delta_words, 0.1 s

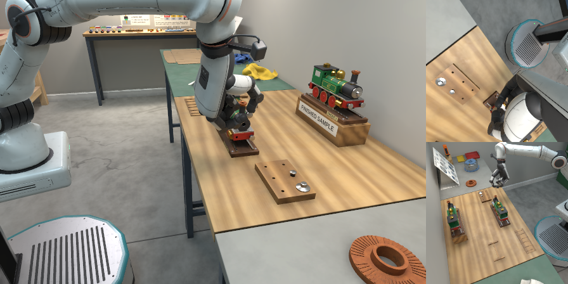R 88 258 604, 65 57 51, -63 77 -6, 0, tips 25 50 155, 26 79 156, 9 63 97, -14 58 86, -30 57 78. Base. Camera 1260, 0 48 88, 100 -1 0

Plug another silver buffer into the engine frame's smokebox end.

R left 1 down 9 away 4 open 1t500503499i500498499m500500500r500500500l500500500 B500500500
